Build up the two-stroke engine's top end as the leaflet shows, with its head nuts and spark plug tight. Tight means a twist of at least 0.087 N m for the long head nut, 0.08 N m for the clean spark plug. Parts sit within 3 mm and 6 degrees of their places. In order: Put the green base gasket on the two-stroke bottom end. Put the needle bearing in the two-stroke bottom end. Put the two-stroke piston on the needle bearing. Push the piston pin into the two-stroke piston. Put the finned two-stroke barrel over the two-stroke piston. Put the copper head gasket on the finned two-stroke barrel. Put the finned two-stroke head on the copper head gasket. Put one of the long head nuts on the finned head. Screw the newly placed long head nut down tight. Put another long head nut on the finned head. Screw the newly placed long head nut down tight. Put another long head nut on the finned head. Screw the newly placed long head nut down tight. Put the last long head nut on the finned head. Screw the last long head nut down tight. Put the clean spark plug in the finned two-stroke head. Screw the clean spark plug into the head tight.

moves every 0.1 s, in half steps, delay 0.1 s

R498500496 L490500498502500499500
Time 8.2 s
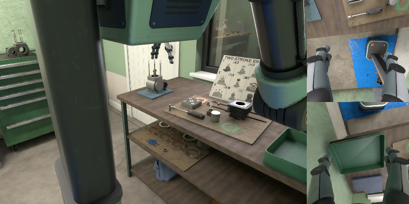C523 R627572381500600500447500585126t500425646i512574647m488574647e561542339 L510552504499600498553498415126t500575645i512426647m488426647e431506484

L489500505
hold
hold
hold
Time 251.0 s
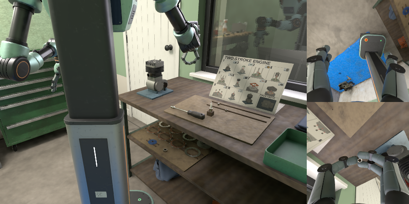C523 R554578591500600500402500480000t500492629i512507630m488506630e535532510 L379593518500600500600500498126t500575645i512426647m488426647e364546435

R399452546508448497500
R397454543508448497500
R395454540506450498500
R394462533506452498500
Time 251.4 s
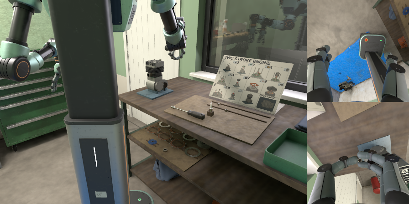C523 R533572600501600500416501446000t500492629i512507630m488506630e520531518 L379593518500600500600500498126t500575645i512426647m488426647e364546435

R391470528507452500500
R389478522507454500500
R389482516504456499500
R392484514504458499500
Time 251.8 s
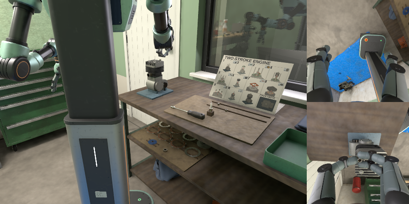C523 R511569605500600500439500421000t500492629i512507630m488506630e504530522 L379593518500600500600500498126t500575645i512426647m488426647e364546435

R397484513507462500500
R416490511507468500500
R436494508507476500500
R462498506507486500500
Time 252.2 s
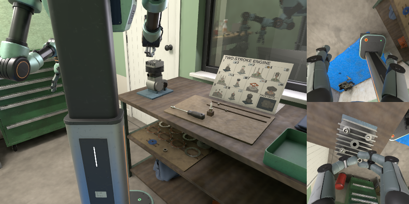C523 R491570607500600500461500408000t500492629i512507630m488506630e492528523 L379593518500600500600500498126t500575645i512426647m488426647e364546435

R481500505507492500500
R494498502
hold
hold
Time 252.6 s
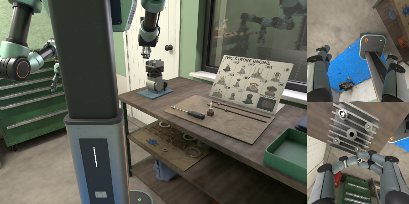C523 R488573608501600501466501406000t500492629i512507630m488506630e490528523 L379593518500600500600500498126t500575645i512426647m488426647e365546435

hold
hold
R498480504
hold
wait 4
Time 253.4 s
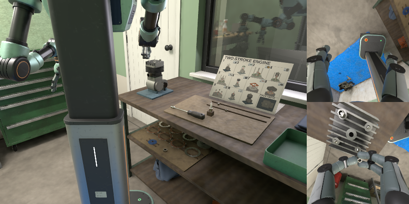C523 R488573607500600500466500406000t500492629i512507630m488506630e490528523 L379593518500600500600500498126t500575645i512426647m488426647e364546435

R498480504
hold
R496480505
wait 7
R510484500
R520486500506500501500
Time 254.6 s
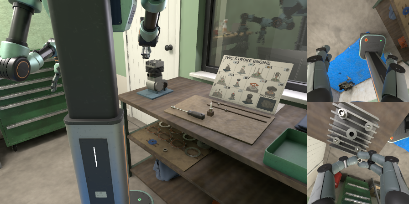C523 R488572608500600500466500406000t500492629i512507630m488506630e490528523 L379593518500600500600500498126t500575645i512426647m488426647e364546435

R516488501
R505488504
R498488504
R496488505
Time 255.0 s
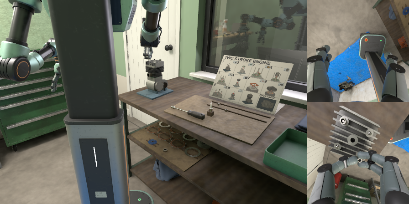C523 R491574607500600500465500406000t500492629i512507630m488506630e492529523 L379593518500600500600500498126t500575645i512426647m488426647e364546435

R498488504
R498486504
R498486504
R496486505510508500500
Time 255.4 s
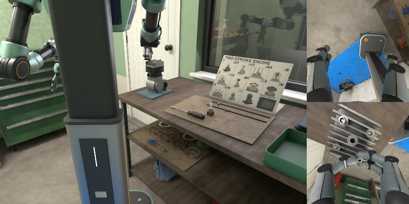C523 R491575607500600499465499406000t500492629i512507630m488506630e492529523 L379593518500600500600500498126t500575645i512426647m488426647e364546435

R498484504508546501500
R500480503508590501500
R501480502506612501500
R498480501506616501500
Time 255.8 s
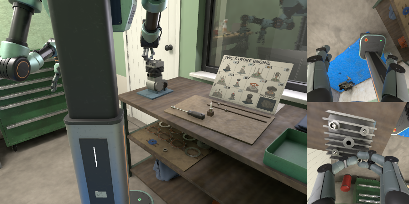C523 R491576607500600500429500430000t500491629i512507630m488506631e492529522 L379593518500600500600500498126t500575645i512426647m488426647e364546435

R498480501507616502500
R497482500508618501500
R497482500507616500500
R496482501506618501500
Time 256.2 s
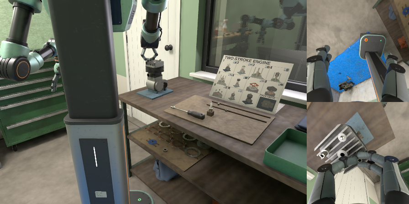C523 R492576606500600500400500507000t500491629i512507630m488506630e492530522 L379593518500600500600500498126t500575645i512426647m488426647e364546435

R496482501507616502500
R496482501507616502500
R494482502506618501500
R492482503506618501500
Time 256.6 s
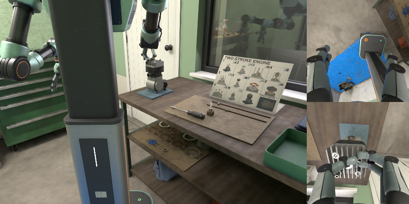C523 R491576606500600500439500580000t500491629i512507630m488506630e492530522 L379593518500600500600500498126t500575645i512426647m488426647e364546435

R492482503507618500500
R494482505507616500500
R494482505507618502500
R495482506507616502500
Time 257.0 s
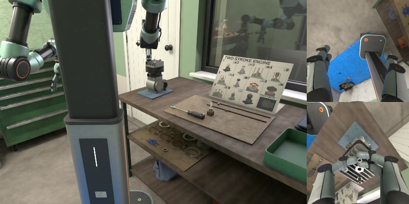C523 R491576605500600500521500598000t500491629i512507630m488506630e492530521 L379593518500600500600500498126t500575645i512426647m488426647e364546435

R495482506506618501500
R496482508507618500500
R496482508507616500500
R496480508508618501500
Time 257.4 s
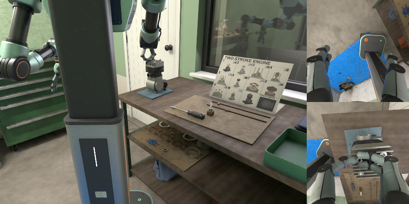C523 R490576606500600500587500549000t500491629i512507630m488506630e491530522 L379593518500600500600500498126t500575645i512426647m488426647e364546435

R497480510507620502500
R499480508507618502500
R500480510507618502500
R502480509508616501500
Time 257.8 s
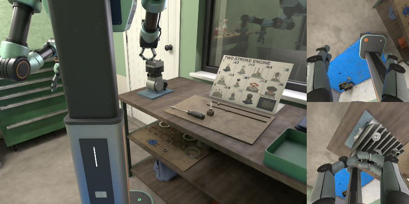C523 R490576606500600500594500467000t500491629i512507630m488506631e492529522 L379593518500600500600500498126t500575645i512426647m488426647e364546435

R502480509507618500500
R500480507507610500500m500499499
R500478507507576502500t500500499i500501500m500501499
R499478506508538501500t500496500i500505500m500505500
